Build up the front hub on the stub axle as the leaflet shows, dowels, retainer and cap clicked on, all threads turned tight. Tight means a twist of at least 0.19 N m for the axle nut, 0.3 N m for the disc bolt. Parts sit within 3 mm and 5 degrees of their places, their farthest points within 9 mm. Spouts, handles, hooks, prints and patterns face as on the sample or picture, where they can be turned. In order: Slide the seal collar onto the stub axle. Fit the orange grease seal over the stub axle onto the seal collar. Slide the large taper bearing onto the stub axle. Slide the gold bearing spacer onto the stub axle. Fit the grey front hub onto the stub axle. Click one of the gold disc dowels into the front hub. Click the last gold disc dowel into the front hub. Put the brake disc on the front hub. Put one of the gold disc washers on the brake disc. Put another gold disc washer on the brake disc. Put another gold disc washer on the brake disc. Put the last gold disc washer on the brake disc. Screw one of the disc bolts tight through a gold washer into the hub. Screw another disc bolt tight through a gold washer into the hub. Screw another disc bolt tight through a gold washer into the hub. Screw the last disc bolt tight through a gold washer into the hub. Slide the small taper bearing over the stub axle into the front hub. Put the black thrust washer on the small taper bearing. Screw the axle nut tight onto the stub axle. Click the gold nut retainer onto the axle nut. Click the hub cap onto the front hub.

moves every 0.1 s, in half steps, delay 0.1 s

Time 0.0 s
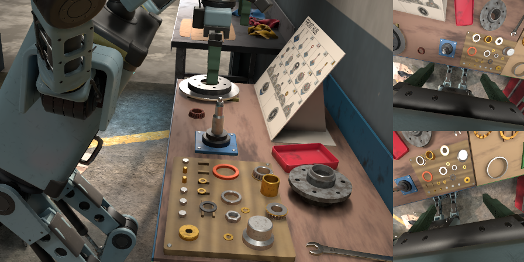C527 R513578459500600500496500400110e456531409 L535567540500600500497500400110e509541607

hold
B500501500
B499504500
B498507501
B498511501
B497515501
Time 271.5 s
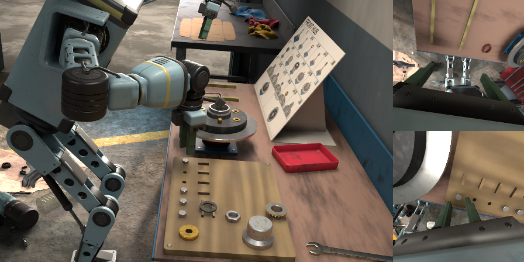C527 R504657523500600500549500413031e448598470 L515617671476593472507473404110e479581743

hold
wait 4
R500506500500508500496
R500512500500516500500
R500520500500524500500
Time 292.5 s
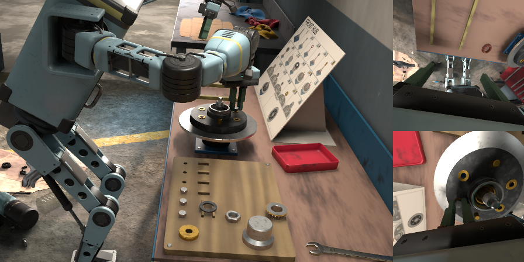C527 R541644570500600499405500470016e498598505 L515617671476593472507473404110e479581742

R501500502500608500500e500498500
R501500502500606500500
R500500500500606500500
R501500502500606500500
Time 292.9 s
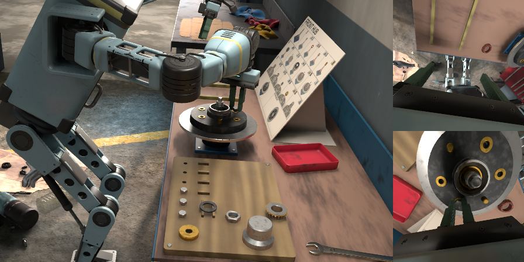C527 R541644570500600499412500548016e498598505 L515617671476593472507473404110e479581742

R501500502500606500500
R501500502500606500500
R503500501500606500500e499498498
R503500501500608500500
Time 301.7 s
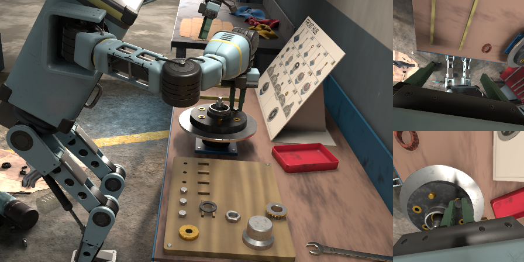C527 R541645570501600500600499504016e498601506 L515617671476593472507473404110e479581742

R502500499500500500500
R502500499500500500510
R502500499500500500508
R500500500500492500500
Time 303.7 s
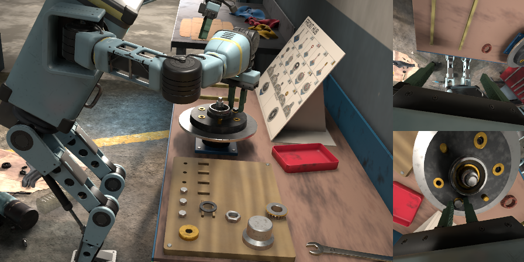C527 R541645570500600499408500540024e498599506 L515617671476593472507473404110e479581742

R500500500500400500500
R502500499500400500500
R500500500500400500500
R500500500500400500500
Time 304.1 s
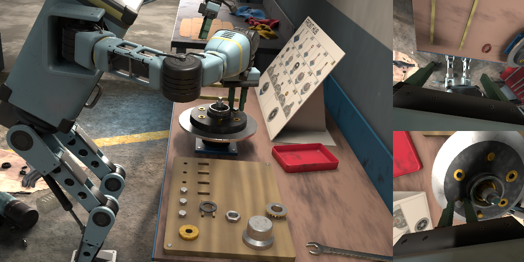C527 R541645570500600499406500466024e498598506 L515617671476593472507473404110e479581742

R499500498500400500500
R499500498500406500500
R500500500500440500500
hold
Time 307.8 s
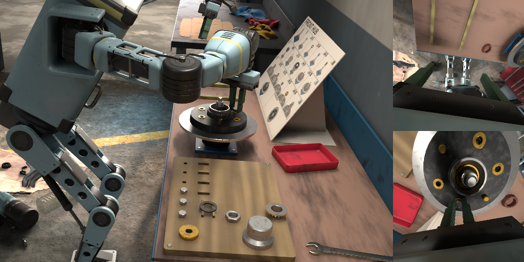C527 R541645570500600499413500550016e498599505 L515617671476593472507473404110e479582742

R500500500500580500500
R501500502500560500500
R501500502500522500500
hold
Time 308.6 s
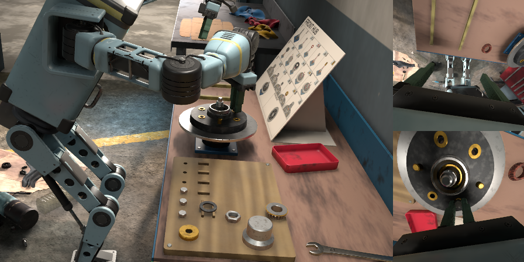C527 R541645570500600499458501591016e498599505 L515617671476593472507473404110e479582742

hold
hold
hold
R502498499502544499500
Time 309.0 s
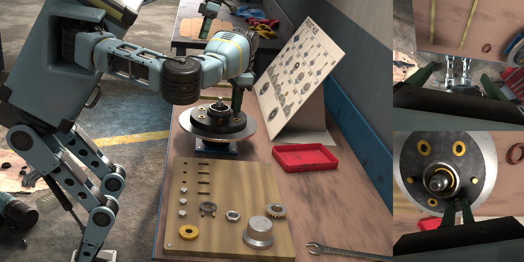C527 R541645570500600499475501597016e498600506 L515617671476593472507473404110e479582742

R502500499502582499500e500496500
R502498499500560500500
hold
R503498501500504500500
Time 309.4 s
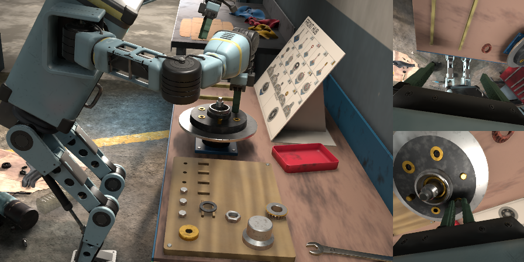C527 R541645570500600500514500599016e498599505 L515616671476593472507473404110e479581742

hold
hold
R502498499500542500500
R502498499500580500500
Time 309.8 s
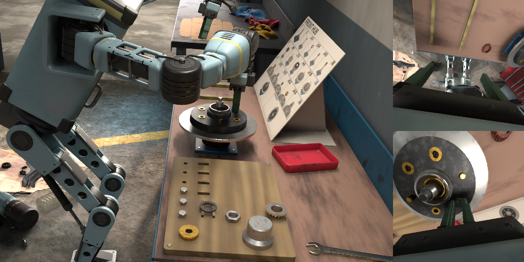C527 R541645570500600500519500598016e498599505 L515617671476593472507473404110e479581742

R502498499500560500500
R502498499500522500500
hold
hold
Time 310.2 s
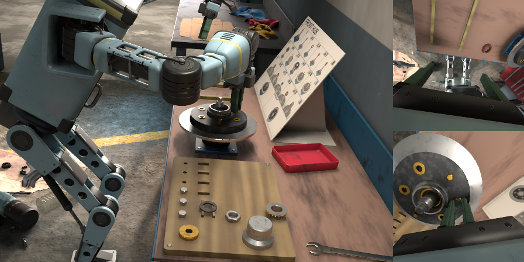C527 R541645570500600500552500585016e498600505 L515617671476593472507473404110e479581742

R502498499500544500500
R502498499500582500500
R502498499500560500500
hold
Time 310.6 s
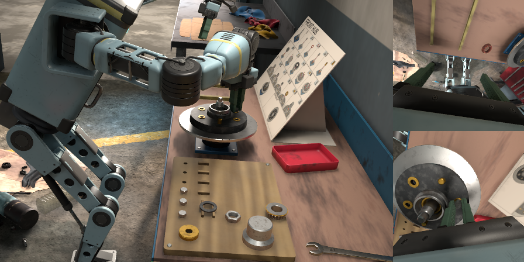C527 R541645570500600500579500561016e498600505 L515617671476593472507473404110e479581742

hold
hold
R502498499500544500500
R502498499500582500500e499496498
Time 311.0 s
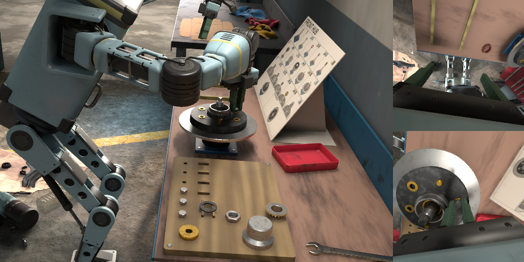C527 R541645570500600500584500555016e498601506 L515617671476593472507473404110e479581742

R502498499500560500500
R502498499500522500500
hold
hold
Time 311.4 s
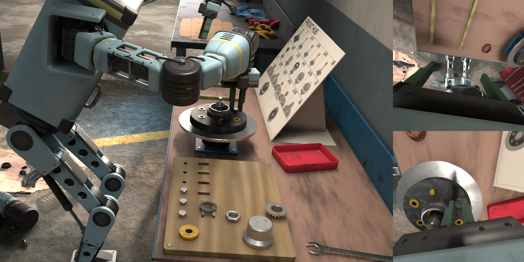C527 R541645570500600500598500522016e498600505 L515617671476593472507473404110e479581742

R502498499500544500500
R502498499500580500500
R502498499500560500500
hold
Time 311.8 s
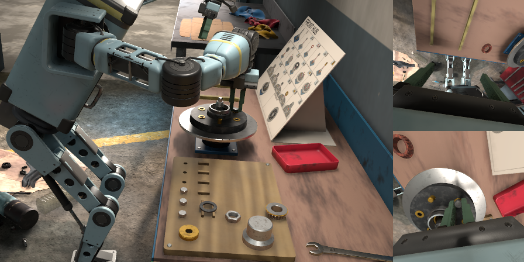C527 R541645570500600500599499486016e498601505 L515617671476593472507473404110e479581742

hold
hold
R500498500500500500510
R500498500500500500508
hold
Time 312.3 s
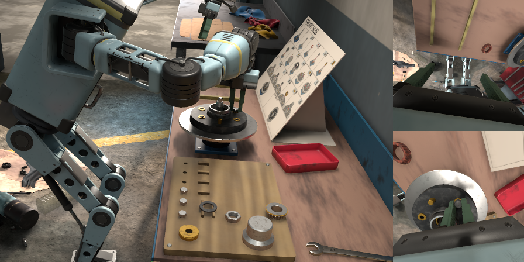C527 R541645570501600500598499482018e498601506 L515617671476593472507473404110e479581742

hold
R500500500500476500500
R500500500500436500500
R500500500500410500500
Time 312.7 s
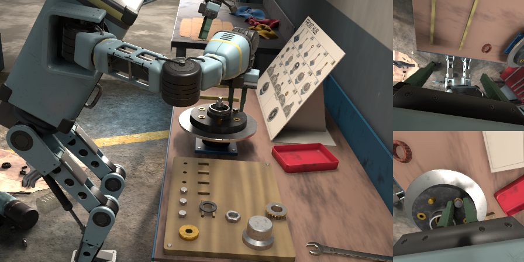C527 R541645570501600500599499489024e498601506 L515617671476593472507473404110e479581742

R500500500500402500500
R500500500500400500500e499492498
R500500500500398500500
R500500500499400498500
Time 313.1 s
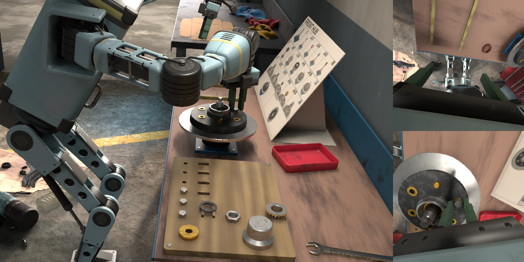C527 R541645570500600500582500557024e498600506 L515617671476593472507473404110e479581742

R500500500500400500500
R500500500500400500500
R500500500502400499500
R500500500502398499500e499492498
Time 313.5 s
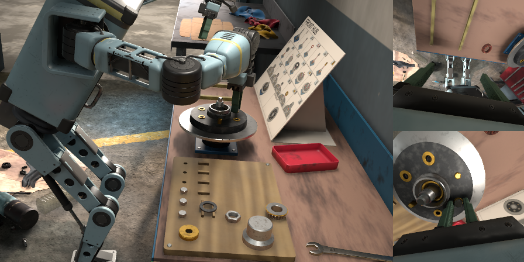C527 R541645570500600499520501598024e498600506 L515617671476593472507473404110e479581742

R500500500500398500500
R500500500500400500500
R500500500500400500500
R500500500500400500500
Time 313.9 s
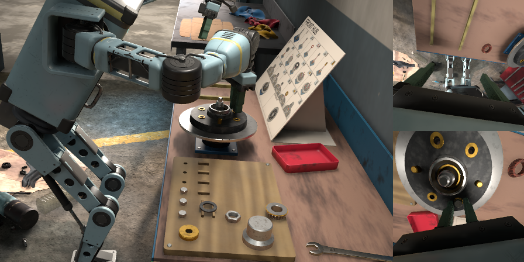C527 R541645570500600500447500585024e498599505 L515617671476593472507473404110e479581742

R500500500500400500500
R500500500500400500500
R500500500500400500500e499492498
R500500500500400500500
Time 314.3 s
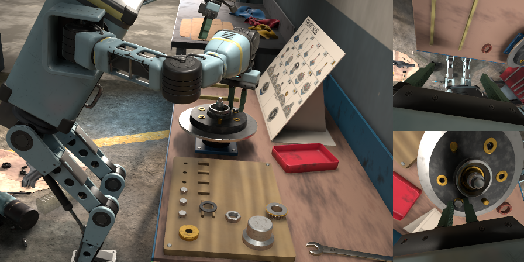C527 R541645570500600499403500525024e498599506 L515617671476593472507473404110e479581742

R500500500500398500500
R500500500500398500500
R500500500500400500500
R500500500500422500500
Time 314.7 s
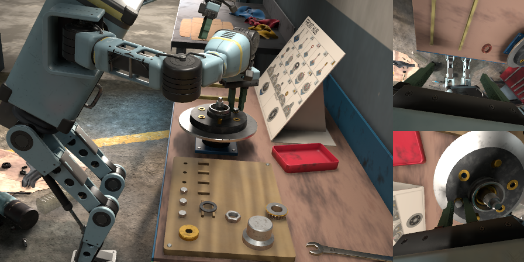C527 R541645570500600499413499451024e498598506 L515617671476593472507473404110e479581742

R499500498500462500500
hold
hold
R500500500500502500476
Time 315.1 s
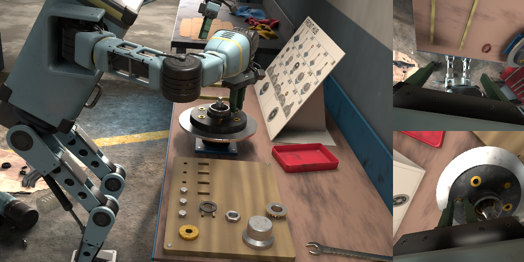C527 R541645570500600499436499423024e498598505 L515617671476593472507473404110e479581742

hold
hold
hold
R500500500500524500500
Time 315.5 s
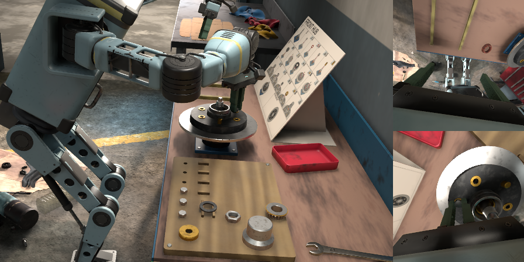C527 R541645570500600499435499424016e498598505 L515617671476593472507473404110e479581742

R500500500500566500500
R500500500500572500500e500496500
R500500500500538500500
hold
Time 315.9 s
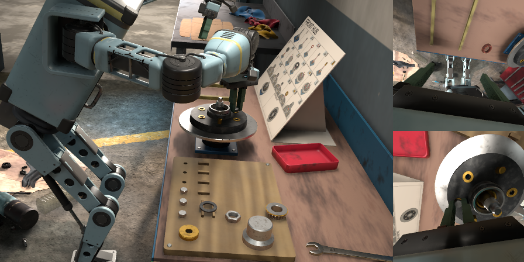C527 R541645570500600499413500451016e498598505 L515617671476593472507473404110e479581742

hold
hold
R500500500500544500500
R500500500500582500500
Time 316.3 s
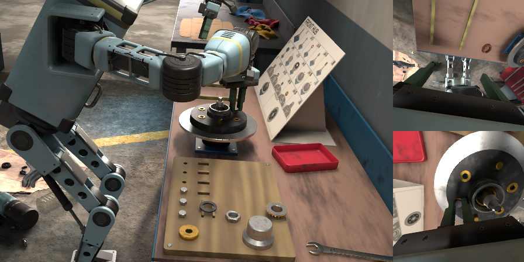C527 R541645570500600499409500459016e498598505 L515617671476593472507473404110e479581742

R500500500500560500500
hold
R500500500500504500500
hold
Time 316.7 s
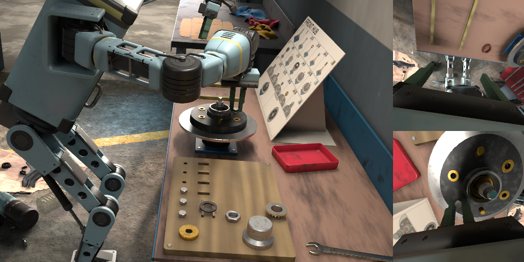C527 R541645570500600499400500493016e498598505 L515617671476593472507473404110e479581742

hold
R500500500500544500500
R500500500500580500500
R500500500500560500500
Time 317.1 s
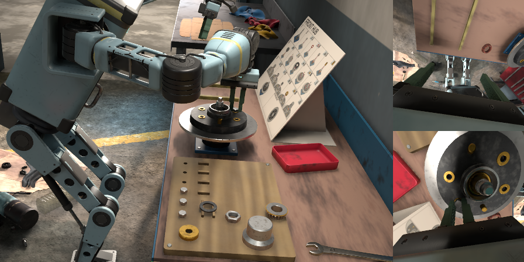C527 R541645570500600499401500516016e498599505 L515617671476593472507473404110e479581742

hold
hold
hold
R500500500500546500500
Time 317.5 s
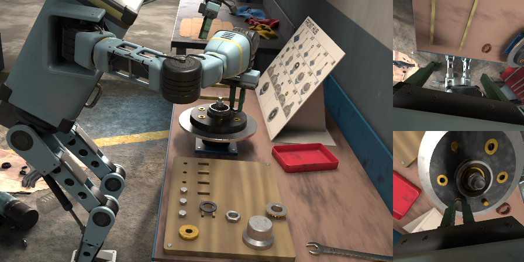C527 R541645570500600499405500533016e498599505 L515617671476593472507473404110e479581742

R500500500500582500500e499496498
R500500500500562500500
hold
hold
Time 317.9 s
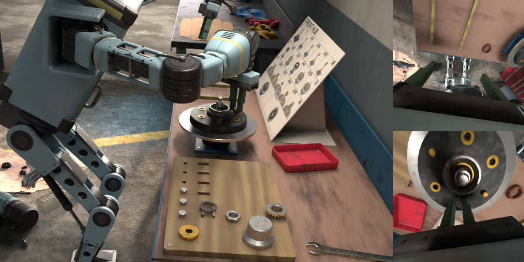C527 R541645570500600499425501566016e498598505 L515617671476593472507473404110e479582742

hold
R499500503501504502510
R499500503501504502508
hold
hold
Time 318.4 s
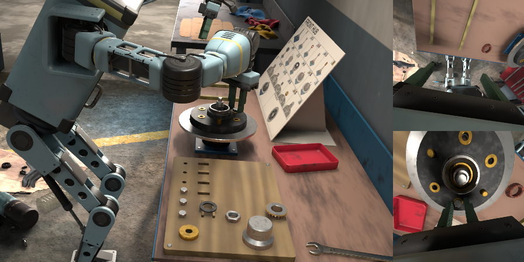C527 R541645570500600499426500567025e498599506 L515617671476593472507473404110e479581742

hold
hold
R500500500500492500500
R499500498500484500500
R499500498500482500500
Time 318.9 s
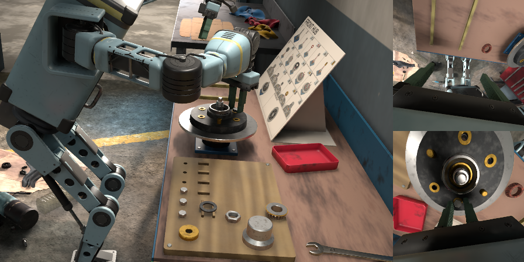C527 R541645570499600499425500566024e498599506 L515617671476593472507473404110e479581742

R499500498500486500500
R500500500500492500500
hold
hold
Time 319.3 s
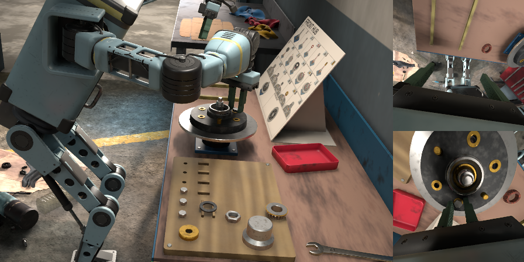C527 R541645570499600499418500558024e498599505 L515617671476593472507473404110e479581742

R500500500500500500476
hold
hold
hold
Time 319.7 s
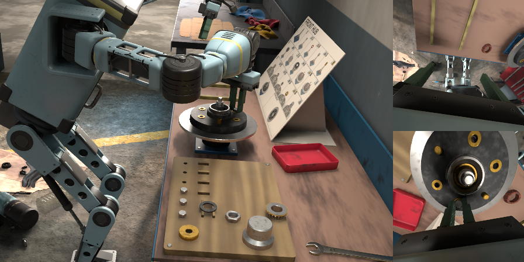C527 R541645570500600499418500557016e498599505 L515617671476593472507473404110e479581742

hold
R499500503500496500500
R497500503500492500500
R497500505500490500500
R496500506502490499500
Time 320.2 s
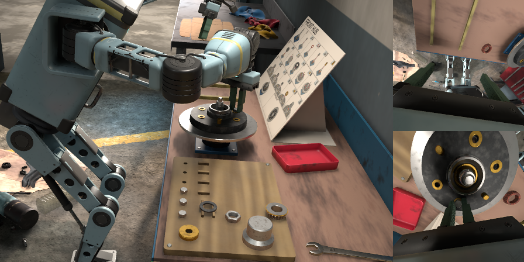C527 R541645570500600499417500555016e498599505 L515617671476593472507473404110e479581742

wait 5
R499500503500498500500
hold
hold
R498500501
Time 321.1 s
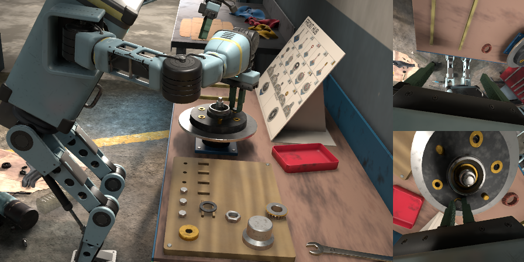C527 R541645570500600499415500553016e498599506 L515617671476593472507473404110e479581742

R500500500500498500510
R500500500500498500508
hold
hold
hold
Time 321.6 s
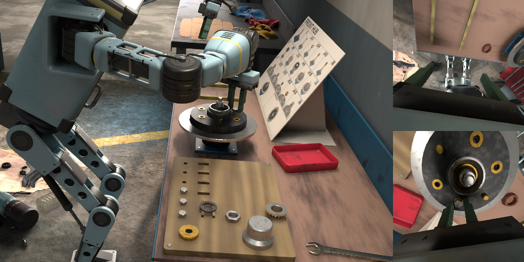C527 R541645571500600499415500552024e498599506 L515617671476593472507473404110e479581742

hold
R499476496500494500500
R498452494500486500507
R496438487500476500500
R490438476500470500500
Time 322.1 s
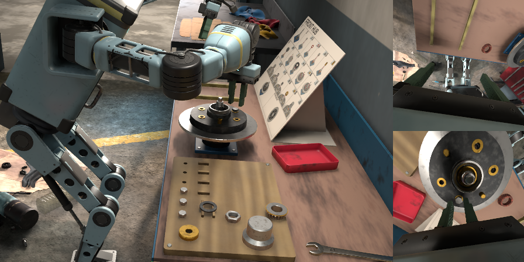C527 R540638570500600499411501545024e498596505 L515617671476593472507473404110e479581742

R483444461500466500500
R476458447500464500500e467470456
R471482432500466500500e451474441
R466502423500468500500e443490437
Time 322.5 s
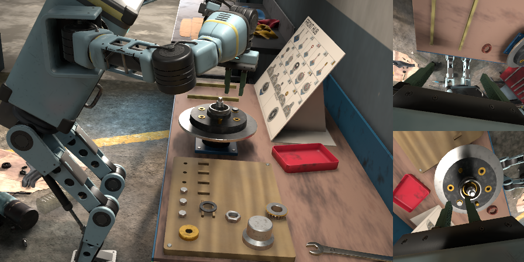C527 R536627560501600499402501521031e494590499 L515617671476593472507473404110e479582742

R468516429501468502500e446508444
R473522439501466502500e451510455
R473526439500466500500e451510459
R471532432498466501500
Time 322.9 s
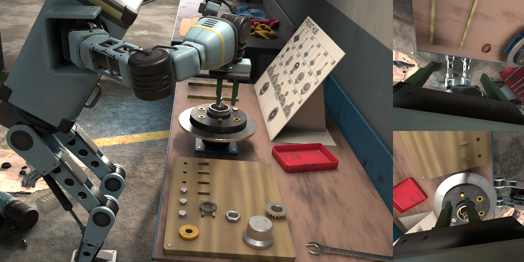C527 R530631545500600499400500496031e482590487 L515616671476593472507473404110e478581742

R468534429500464500500
R468532429500464500500
R467532427500464500500
R470532428500464500500
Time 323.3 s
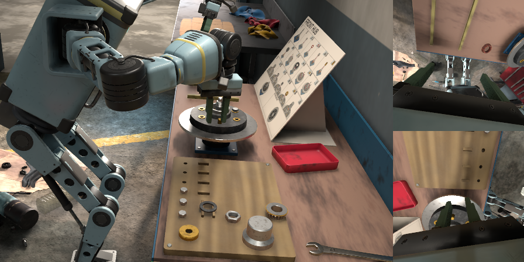C527 R523638529500600499405500469031e468593477 L515617671476593472507473404110e478581743

R470532428500464500500
R467532427500464500500
R467532427498464501500
R468534429498464501500
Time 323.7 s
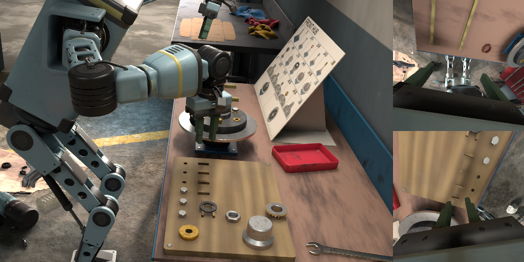C527 R516645513500600500417500445031e452595471 L515617671476593472507473404110e478581743

R470534428500464500500
R470532428500466500500
R468530430500466500500
R470530434500468500500
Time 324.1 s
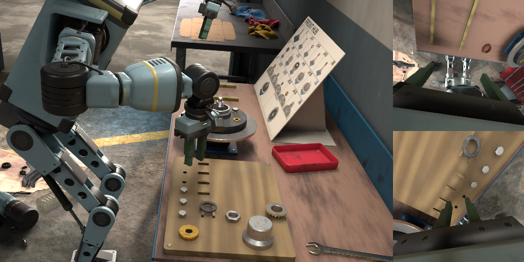C527 R509653497500600500434500425031e438594468 L515617671476593472507473404110e478581743

R479524448500474500500
R486516465500482500500
R492508482500490500500
R496502495
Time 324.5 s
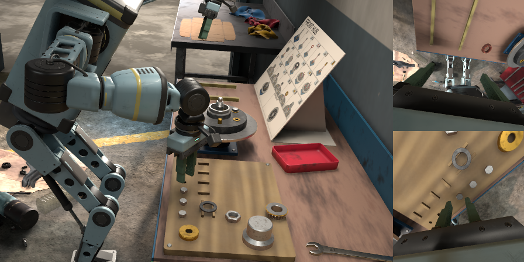C527 R505657487500600500448500414031e430593468 L515617671476593472507473404110e478581743

hold
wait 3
R501500502
hold
hold
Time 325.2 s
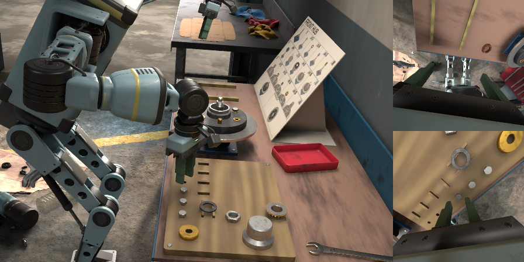C527 R504657487500600500449500414031e429593468 L515617671476593472507473404110e479581742

hold
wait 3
R502504499500494500496
R502508499500486500500
R500512500500478500500
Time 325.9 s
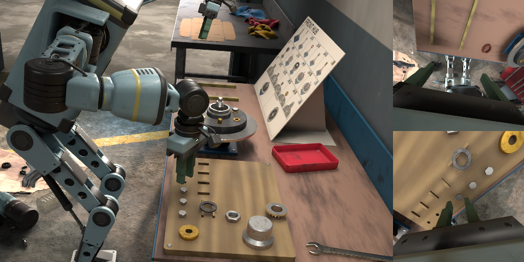C527 R505658487500600500452500412027e430593468 L515617671476593472507473404110e479581742

R500516500498474501500
R500518500498474501500
R500518500500474500500
R499520498500482500500
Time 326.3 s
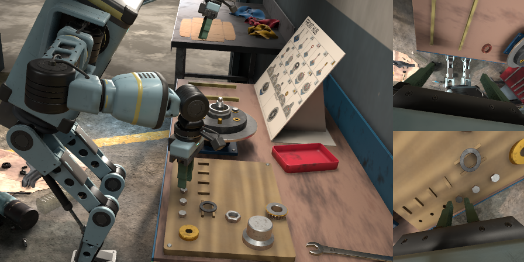C527 R505662488499600500469499405027e430593468 L515617671476593472507473404110e479581742

R499522498500490500500
R500520500
R501514502
hold
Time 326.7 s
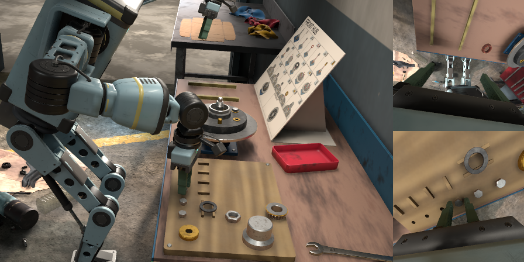C527 R505666487499600500476500403027e431594468 L515617671476593472507473404110e479581742

R500502500
R500500500500500500473
hold
hold
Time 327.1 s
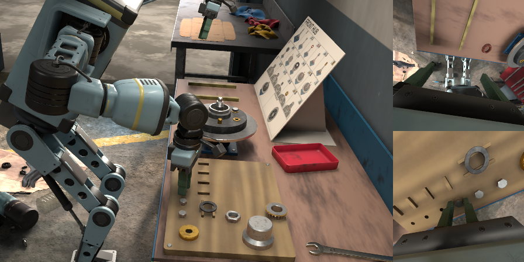C527 R505666487499600500476500403018e431594468 L515617671476593472507473404110e479581742

R500500500
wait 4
R499500498
hold
hold
hold
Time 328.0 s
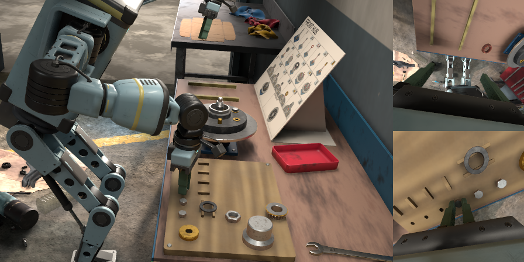C527 R504666487499600500476500403016e431594468 L515617671476593472507473404110e479581742

R500482500
R501460502500498500500
R501444508500490500500
R502440518500480500500
